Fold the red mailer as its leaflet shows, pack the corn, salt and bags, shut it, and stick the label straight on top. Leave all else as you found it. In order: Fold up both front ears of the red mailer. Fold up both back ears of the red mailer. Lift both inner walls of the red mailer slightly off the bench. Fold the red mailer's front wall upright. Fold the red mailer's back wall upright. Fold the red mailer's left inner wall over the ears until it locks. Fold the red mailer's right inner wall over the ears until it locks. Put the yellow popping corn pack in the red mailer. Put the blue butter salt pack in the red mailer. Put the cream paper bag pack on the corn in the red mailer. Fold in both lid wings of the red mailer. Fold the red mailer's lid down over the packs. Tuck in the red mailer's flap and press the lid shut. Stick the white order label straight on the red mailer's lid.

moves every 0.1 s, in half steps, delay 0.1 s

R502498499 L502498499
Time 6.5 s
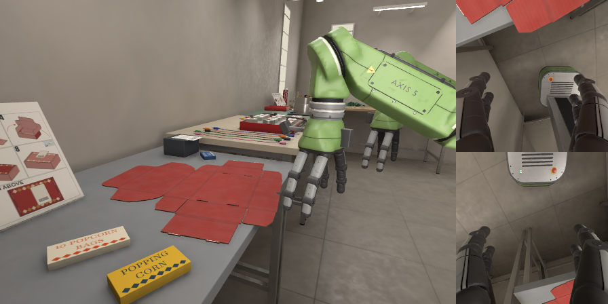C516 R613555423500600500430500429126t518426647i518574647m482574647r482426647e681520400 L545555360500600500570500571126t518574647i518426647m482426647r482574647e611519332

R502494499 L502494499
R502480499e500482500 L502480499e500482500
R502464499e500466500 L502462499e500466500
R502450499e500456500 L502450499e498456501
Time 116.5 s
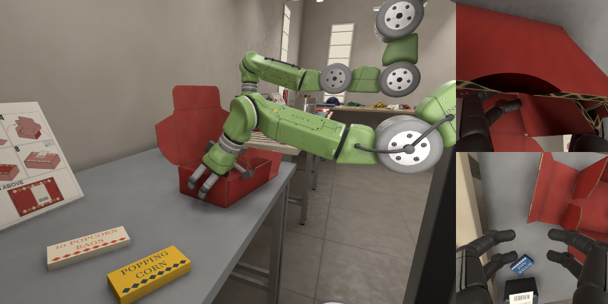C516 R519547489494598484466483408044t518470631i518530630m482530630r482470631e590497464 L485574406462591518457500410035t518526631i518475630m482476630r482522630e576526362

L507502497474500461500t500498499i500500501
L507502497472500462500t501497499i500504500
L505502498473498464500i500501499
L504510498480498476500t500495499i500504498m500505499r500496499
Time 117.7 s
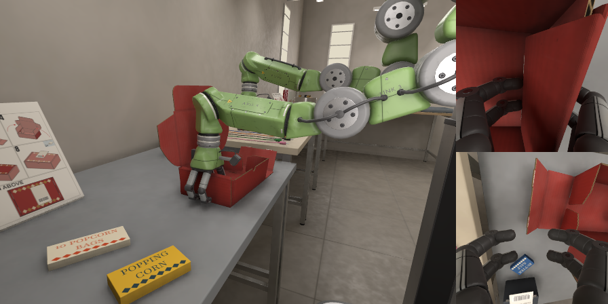C516 R519547489494598484466483408044t518470631i518530630m482530630r482470631e590497464 L488580405497600495456494410025t519521630i518481627m482480627r482519629e558516372

Li500494504r500501500
Lm500497504r500501500
Lt499500500i500493505
Rt500504500i500497500m500497500r500503500 L508522492
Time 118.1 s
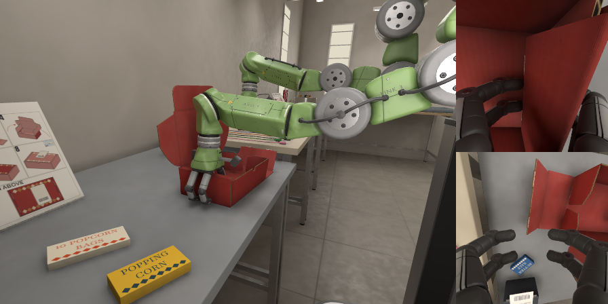C516 R519547489494598484466483408044t518470631i518530630m482530630r482470631e590497464 L488580405497600496456495410025t519522630i518481625m482480626r482521630e558516372

Rt500506500i500492500m500492500r500508500 L506512493m500496505
Ri500495500m500495500r500505500 L505502496t500499500i500495505m500499504r500498500
Rt500503500i500495500m500495500r500505500 L504496498t501493497i500505500m500508500r500489495
Rt500502500i500495500m500495500r500505500 L503492501t501486493i500516493m500519492r500479489
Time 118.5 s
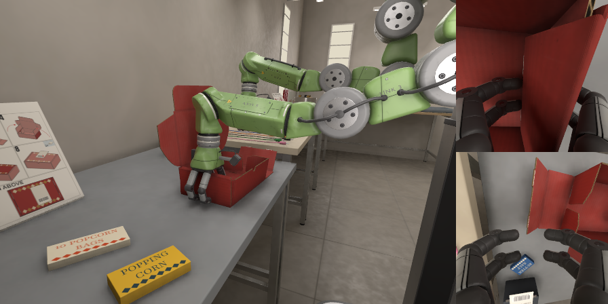C516 R519547489494598484466483408033t518475631i518524630m482524630r482475631e590497464 L488580405498600495456494410027t518522630i518479628m482479628r482520630e558516372

Rm500496500 L501494497500502500500t500481489i500523486m500526485r500474483
Rt500502500 L498494496504504500500t500486492i500519489m500523487r500478486
Rt500499500i500499500r500501500 L497496493505506498500t500487494i500517491m500521489r500480488
Rt500502499i500495498m500495498r500505498 L497496493505506498500t500490497i500515493m500518491r500481491
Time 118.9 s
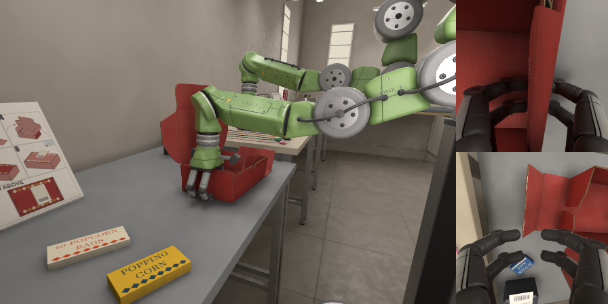C516 R519547489494598484466483408026t518477631i518520630m482520630r482480631e590497464 L488579405499600497454497411005t519511626i518490624m482489625r482510625e557515372

Rt500502500i500500501m500500501r500501500 L498498495505506498500i500515492r500481490
Rt500503499i500497499m500497499r500503499 L499498494505506498500t499491495i500516490m500518488r500481488
Rt500502500i500502501m500502501r500498501 L499498494504504498500
Lm500519487
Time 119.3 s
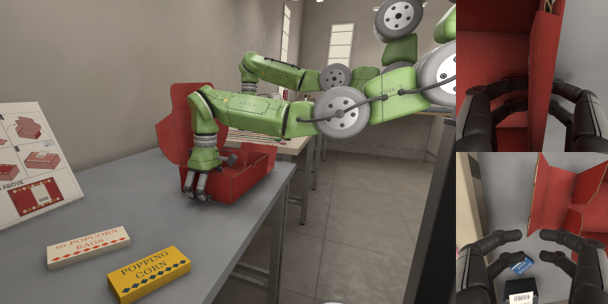C516 R519547489494598484466483408022t518480630i518518630m482518630r482482630e590497464 L487579404500600500450500413004t518510627i518490626m482490626r482510627e557515371

L503498497502498499500t501491493
L506498495502492499500
L511498491500488500500
R500498491502500499500 L512498488501486502500m500519486
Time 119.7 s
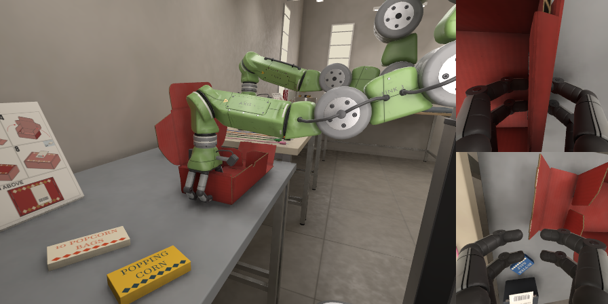C516 R519547489494598484466483408023t518480630i518520630m482520630r482480630e590497464 L488579403501600500453501411004t519510627i518490626m482490627r482510627e557515370

R489500450508498499500e496514480 L513500485500486500500e508502494
R476500408512496497500e492516462 L513498485500484500500e509506491
R468502385514496496500e485508456 L511498486502486499500e509506491
R466502384514496496500e479500457 L510498489502488499500e506504493
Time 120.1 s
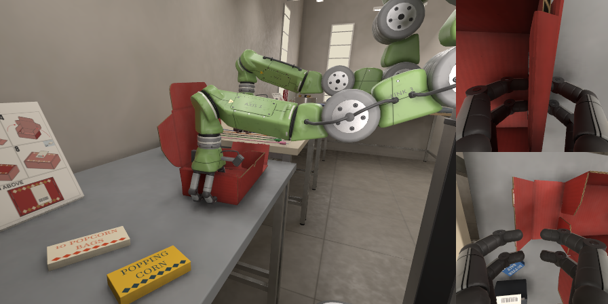C516 R515547476496599490468489406023t518480630i518520630m482520630r482480631e590499459 L490579401500600500464500407004t519510627i518490626m482490626r482510627e560516369

R462508385511496495500e471498460 L508498492502490499500
R462512390509498496500e465496461 L505500496500494500500
R461512393508500499500e463496462
R463518396504500500500e461498462 L502498499t499491494e496498502
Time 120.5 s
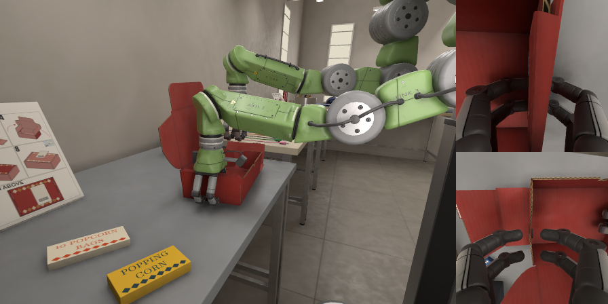C516 R507549452500600499469499405023t518480630i518520630m482520630r482480631e585499450 L491579399500600500469500405004t519510627i518490626m482490626r482510627e562517368

R469530406e478498479 Le499500498
R477544423500500500500
R487566456
R496584486 Lt500491495i501516489m501519485
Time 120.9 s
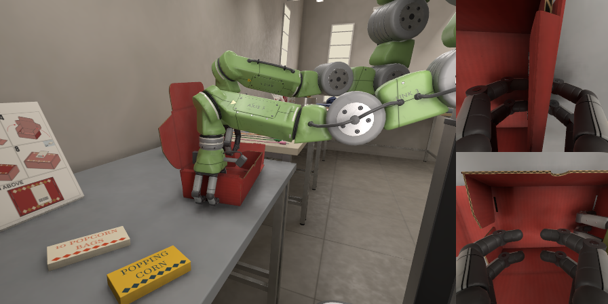C516 R501557434501600501469501405023t518480630i518520630m482520631r482480631e578498443 L491579399500600500469500405004t518510627i518490626m482490626r482510627e562517367

R503592501
R504588505
R502566505
R502542504
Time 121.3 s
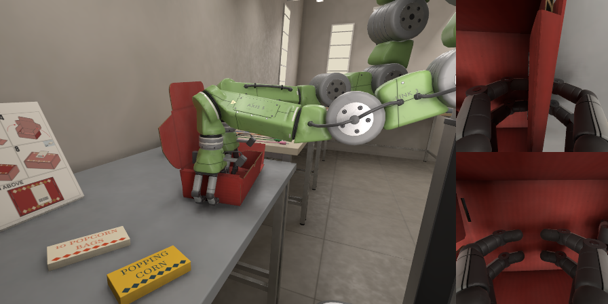C516 R501576433501600501469501405023t518480630i518520630m482520631r482480630e577506442 L491579399500600500469500405004t518510627i518490626m482490626r482510627e562517367

R505526502 Lt500492495i501516488m501519484r501482488
R510522502
R512530503i500501501 Li501517487m501520484r501482489
R514536502t500500501 Lr501482489
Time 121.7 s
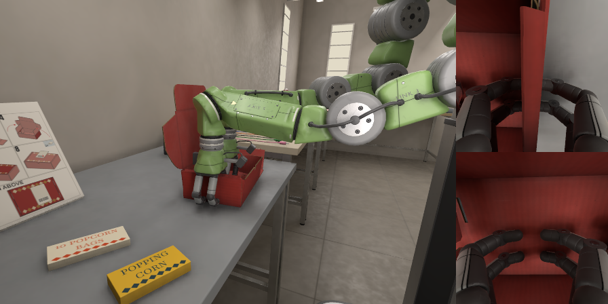C516 R500579433499600500469500405022t518480629i518519629m482519629r482480630e577508442 L491580399500600499469499405004t518510628i518490627m482490627r482510627e562518368

Ri500501503m500501502e507522501 Li501517486r501481488
R514534502i500501503r500499502 Li501517486m501519483r501481488
Ri500500502m500499501r500501501 Li501517486m501519483r501481488
Rt500502501i500496500m500496500r500504500 Li501517486m501519483r501481488
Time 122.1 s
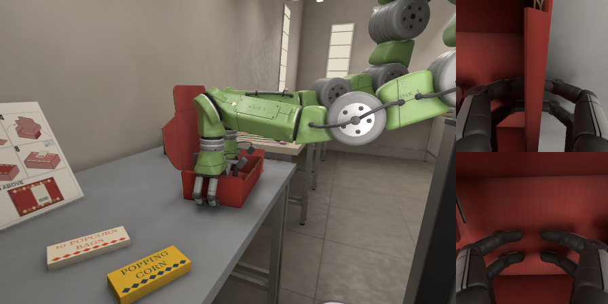C516 R500580433499600500469500405023t518480629i518520629m482520629r482480629e577509442 L492580399500600499469499405004t518510628i518490627m482490627r482510628e562518368

Rt500504500i500494499m500493498r500507498 L500500500500500500500i501517486m501519483r501481488
Li501517486m501519483r501481488
Lt500492495i501517486r501482489
Rt500502502i500497501 Li501517486m501519483r501482489
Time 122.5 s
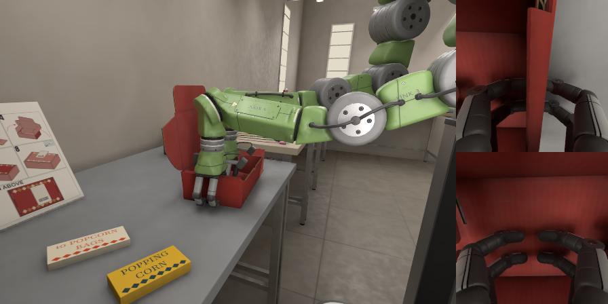C516 R500580434499600500469500405015t518483626i518515626m482514627r482486627e577509442 L491580399500600499470499405004t518510628i518490626m482490627r482510627e562518368

Rm500499502r500500502 Lt500493497i501515489m501517486r501484491
Rt500499503i500501502m500501502r500498502 Lt500497499i500507496m500508495r500493497
Ri500502503m500503503r500497503 Lt500501500i500501500m500501500r500499500
Rt500497503i500503503m500504503r500496503 Li500499500m500499500r500501500
Rt500497504i500504504 Lt500502500i500499500m500499500r500502500
Ri500505504m500505504r500495504 Lt500502499i500498499m500499499
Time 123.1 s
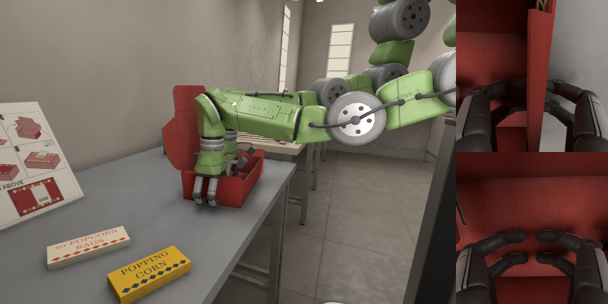C516 R500580433499600500469500405013t518484626i518513626m482513626r482487626e577509442 L492580399500600499469499405007t518512628i518488628m482488628r482511628e561518368

hold
Rt500496504m500506504 Lm500500499r500501500
Rr500494504
Li500501499m500501499
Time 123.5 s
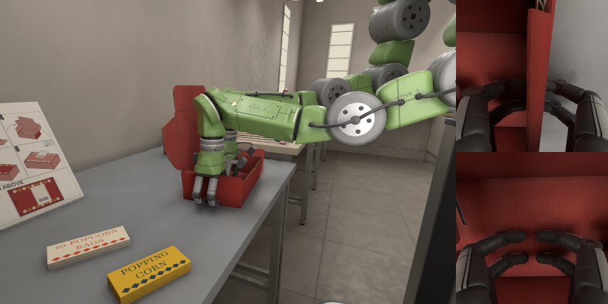C516 R500580433499600500469500405013t518484626i518513626m482513626r482487626e577509442 L492580399500600499469499405011t518513627i518486627m482486628r482513628e561518368

Ri500506504
Li500502499
Lm500502499
L498488501505500511500
L496474502511500526500i500502499
L497468503514500536500m500502498
L498474501512500536500
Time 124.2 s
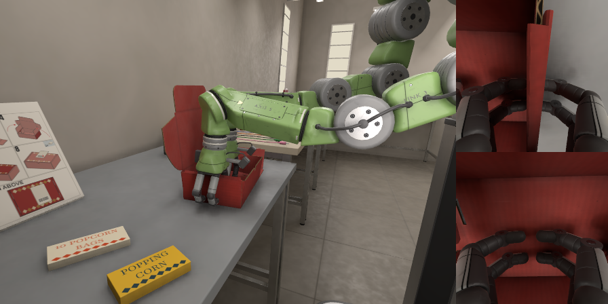C516 R500580433499600500469500405013t518484626i518514626m482513626r482487626e577509442 L491577399488599504469500405011t518514627i518486627m482486627r482513628e570521364

L498480501512500536500
L496486502514500536500m500502499
L496494502512500536500i500503498
L496500502512500536500
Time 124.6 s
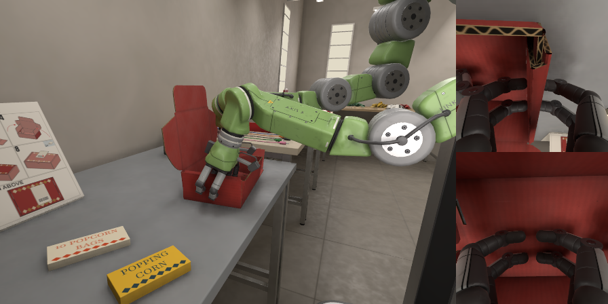C516 R500580433499600500469500405013t518484626i518514626m482513626r482487626e577509442 L490573400465593512469501405011t518514627i518486627m482487626r482513628e580526360

L498504501511500535500
L498504501511500535500t500502503i500496504m500498504r500502502
L498506501509500525500t500501502i500497504r500500501
L500510500t500498501i500501502m500501502r500497500
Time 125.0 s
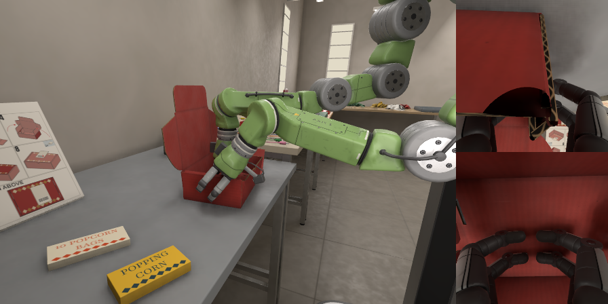C516 R500580433499600500469500405013t518484626i518514626m482513626r482487626e577509442 L489572400441578519469500405013t518515629i518486628m482487628r482514629e594531353

L500512500i500504499m500503499r500495498
L500518500t500496499i500505498m500504498r500495498
L500522500i500504499m500504498r500495498
L500528500m500503499r500496499
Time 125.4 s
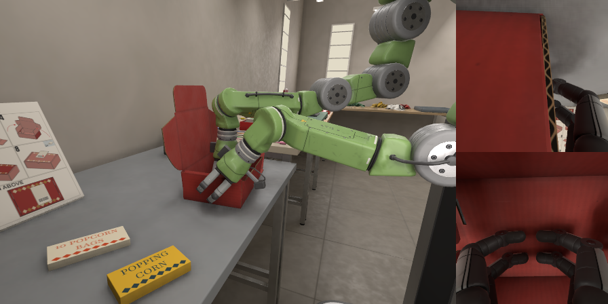C516 R500580433499600500469500405013t518484626i518514626m482513627r482486627e577509442 L488573400439577520469501405010t518513629i518487628m482488629r482512629e594531353

L500532500i500502500
L502536499i500502500
L502538499501502502500
hold
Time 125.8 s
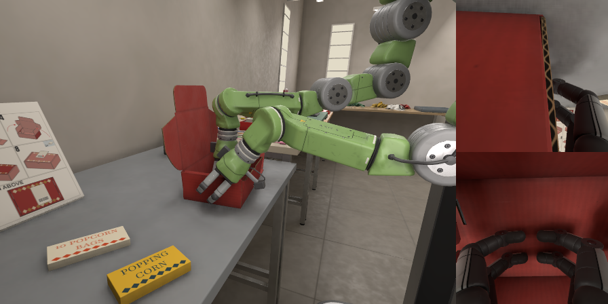C516 R501580433499600500469500405014t518484626i518514626m482514627r482486627e577509442 L488574400440577519470500405007t518512629i518489628m482489628r482512628e594531353

hold
hold
L500538500
L500540500
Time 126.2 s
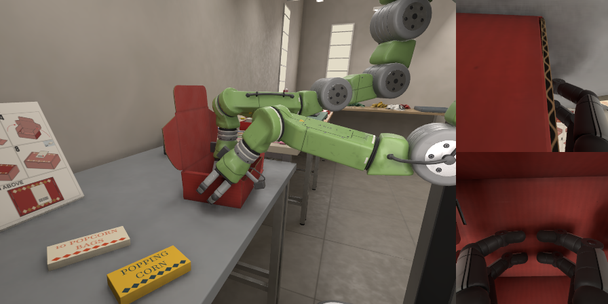C516 R501580433499600500469500405014t518484626i518514626m482514627r482486627e577509442 L489574400440578519470500405007t518512629i518489628m482490628r482512629e593531353

L500544500
L500546500
hold
hold
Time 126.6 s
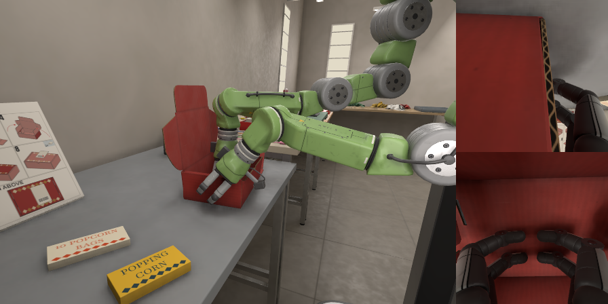C516 R501580433498600500469500405014t518484627i518515627m482515627r482485627e577509442 L489574400441578519470500405006t518512629i518490628m482490628r482512629e593531354

hold
L494504501500500500500
hold
hold
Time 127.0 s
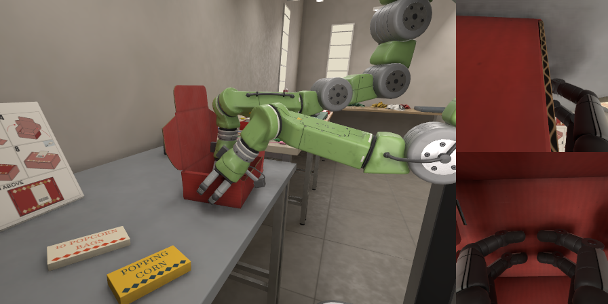C516 R501580433499600500469500405014t518484627i518515626m482515627r482485627e577509442 L488574400443581517470499405007t518512629i518489628m482489628r482511629e592530354

hold
hold
hold
L498502501500500500500
hold
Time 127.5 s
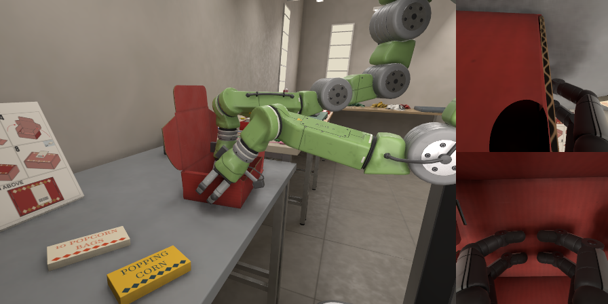C516 R501580433499600500469500405014t518484627i518515626m482515627r482485627e577509442 L488574400442579518470500405006t518512629i518489628m482489628r482511629e592531354

hold
Li500502499
L498502501500500500500
Lm500503499
hold
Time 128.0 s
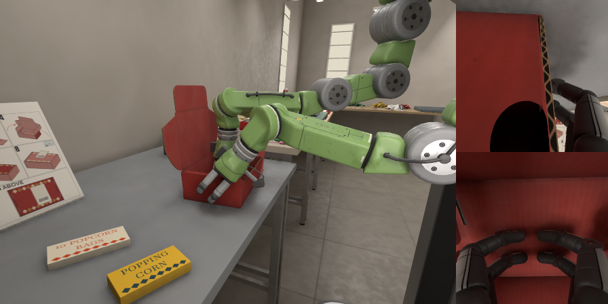C516 R501580433499600500469500405014t518484627i518515626m482515627r482485627e577509442 L488574400443580518470500405007t518512629i518489628m482489629r482511629e592530354

hold
Li500501499m500502499r500498499
Lt500499500i500501500m500501500r500499500
Lt500501500i500499500m500499500r500501500
Lt500502500i500498500m500498500r500502500
Lt500503500i500498500m500498500r500502500
L498502501
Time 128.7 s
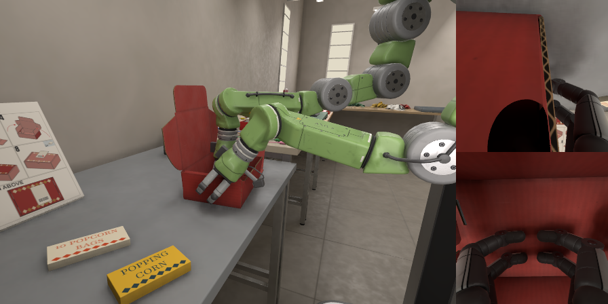C516 R501580433499600500469500405014t518484627i518515626m482515627r482485627e577509442 L488574400442580518470500405010t518513629i518487629m482487629r482512629e592530354

Li500499500m500499500r500501500
hold
hold
R510526502 Lt500500501i500498502m500498502r500501502
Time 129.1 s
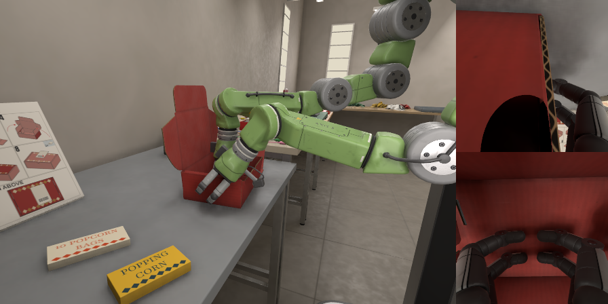C516 R501580433499600500469500405014t518484627i518515626m482515627r482485627e577509442 L488574400442580518470500405013t518515629i518486629m482486629r482513629e592530354

R507510501 Lt500499501i500500501m500500501r500500501
R504488500 Lt501497500i500504499m500504499r500496499
R503454503t500497503 Lt501500501i500501501m500500501r500500501
R500422511t500501501i500499501m500500501r500500501 Lt500501501i500501501m500500501r500501501
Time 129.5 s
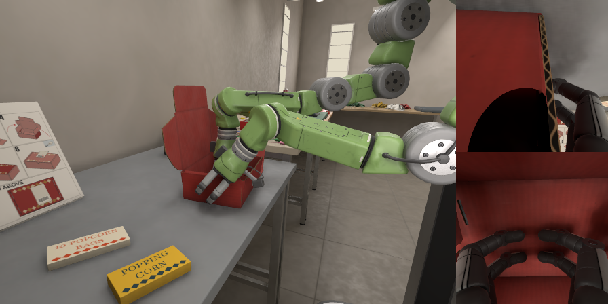C516 R501579433500600500469501405020t518482629i518518629m482517629r482483629e577509442 L488574400443580518470500405013t518514630i518485630m482486630r482513630e592531354

R504412524t500504499i500497499m500497499r500503499
R509420540t500502500i500499500m500499500r500502500
R510434557t500502499i500498499m500498499r500502499 Lr500501500
R512448571t500499501i500500501m500500501r500500501
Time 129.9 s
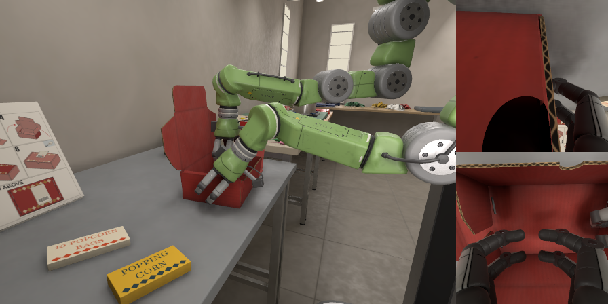C516 R501563438500600500469500405017t518484630i518517629m482517630r482483630e579503444 L488574400443580518470500405013t518514631i518485631m482486631r482514631e592530354

R514464581 Li500501500
R517478582
R512490552
R506498519
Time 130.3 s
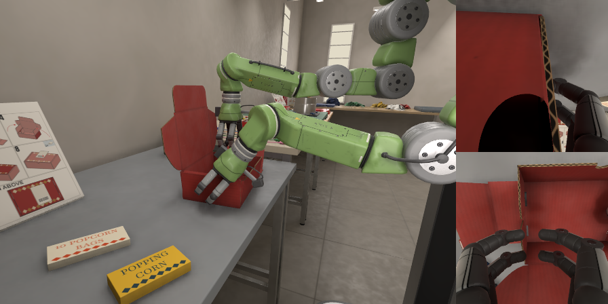C516 R504554454500600500469500405018t518483630i518517630m482517631r482483631e581500450 L488574400443580518470500405013t518515631i518485631m482486631r482515631e592530354

hold
hold
R509510496t500503500i500498500m500497500r500503500 L503522501501500502500
R517520495t500505500i500495500m500495500r500505500 L503538503502500505500
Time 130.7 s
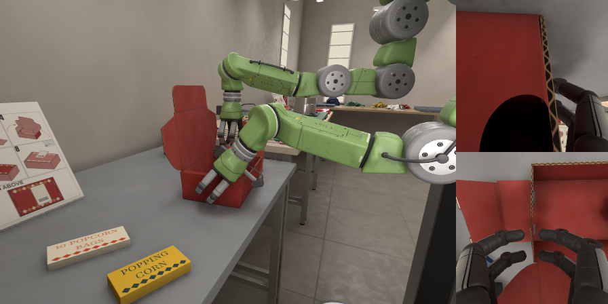C516 R505554457500600500469500405018t518483630i518517630m482517631r482483631e581500450 L488574400443580518470500405013t518515631i518485631m482486631r482515631e592530354

R521524493t500505500m500495500r500505500 L504536500501502506500i500501499
R515526495t500504500i500495500m500495500r500505500 L504536498501502506500
R509526496t500503500i500495500m500495500r500505500 L503536497502500510500
R505522498t500503500i500495500m500495500r500505500 L503536497
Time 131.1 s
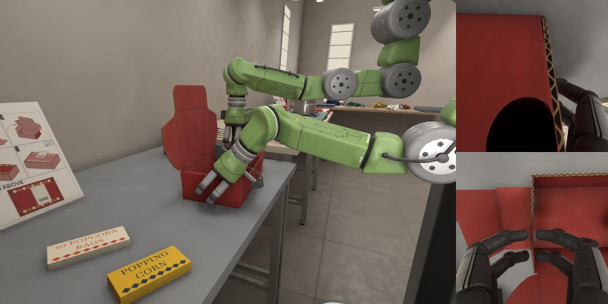C516 R509559456500600500469500405007t518489631i518512630m482511631r482489631e585503450 L488575401443580519468500405013t518515631i518486630m482486631r482515631e592531354

R501514497t500503500i500495500m500495500r500505500
Rt500504500i500495500m500495500r500505500 L503536497503498512500t501499499r500499499
R497506499t500504500i500496500 L503538497
R500512500t500502500i500499500m500499499r500501499 L504542498i500499500
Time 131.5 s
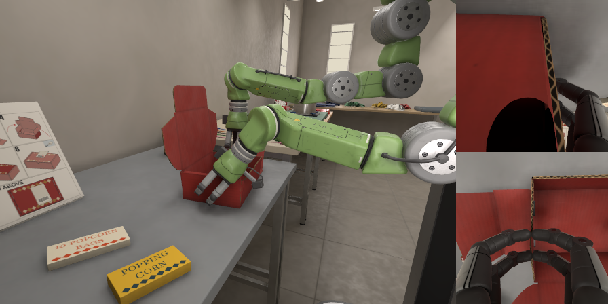C516 R510562455500600500469500405000t518492631i518507631m482507631r482493631e586504450 L488575401443580519468500405013t518515631i518486630m482486631r482515631e592531354

R499516498t500502499i500496498m500495497r500505497 L504544498
R498522496t500502498 L503546497
R500526496 L503548497
R502532495t500509494i500487493m500485491r500514493
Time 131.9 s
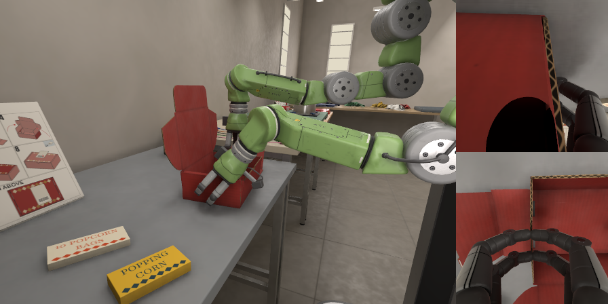C516 R509563455499600501469500405000t518492631i518505629m482507631r482495629e586505450 L488575401443580520468501405014t519515631i518485630m482486631r482515631e591530354

R503538497t500516488i500479485m500475481r500523484 L503550497i500501500
R505544496t500519485i500475481m500471475r500527479 Lr500498500
Rt500519486m500471476
Lt499498500
